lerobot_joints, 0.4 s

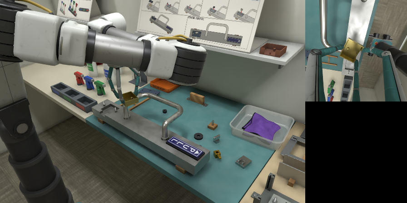R joints 67 42 -83 136 72 -97 -68, 391 -83 181, 0 0 -100, -94 34 0, 60, tips 0 -52 200, 24 14 200, -24 14 200. Torso joints 453. Base. Camera -146 -763 672, 61 59 -52, 66 -75 -8
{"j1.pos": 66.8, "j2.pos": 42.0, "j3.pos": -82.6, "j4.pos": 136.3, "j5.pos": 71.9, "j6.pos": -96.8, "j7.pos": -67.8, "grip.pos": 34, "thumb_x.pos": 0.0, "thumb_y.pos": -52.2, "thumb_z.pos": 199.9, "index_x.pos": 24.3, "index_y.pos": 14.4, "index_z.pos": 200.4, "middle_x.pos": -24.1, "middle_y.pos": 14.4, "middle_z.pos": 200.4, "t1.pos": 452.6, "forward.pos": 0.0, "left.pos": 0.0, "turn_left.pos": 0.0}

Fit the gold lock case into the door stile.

{"j1.pos": 68.2, "j2.pos": 23.8, "j3.pos": -86.4, "j4.pos": 127.3, "j5.pos": 70.6, "j6.pos": -97.8, "j7.pos": -74.1, "grip.pos": 26, "thumb_x.pos": 0.0, "thumb_y.pos": -36.7, "thumb_z.pos": 198.9, "index_x.pos": 17.2, "index_y.pos": 3.2, "index_z.pos": 197.6, "middle_x.pos": -17.3, "middle_y.pos": 2.6, "middle_z.pos": 197.6, "t1.pos": 452.6, "forward.pos": 0.0, "left.pos": 0.0, "turn_left.pos": 0.0}
